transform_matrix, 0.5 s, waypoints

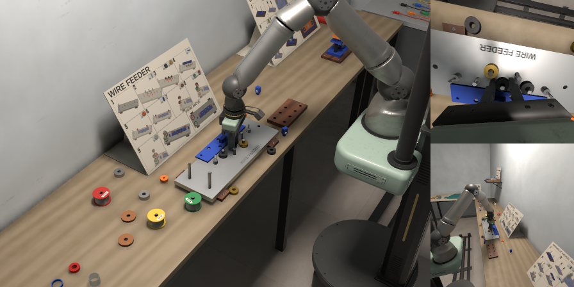R 435 324 43, 0 0 -100, -26 97 0, 28. Base. Camera -333 1532 1201, 44 -64 -63, -82 -57 0
matrix: -0.966 -0.257 0.000 0.435 -0.257 0.966 -0.004 0.324 0.001 -0.003 -1.000 0.043; gripper: 0.028
base: 0.000 0.000 0.000

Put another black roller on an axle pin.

matrix: -0.966 -0.257 0.000 0.435 -0.257 0.966 -0.003 0.324 0.001 -0.003 -1.000 0.043; gripper: 0.043
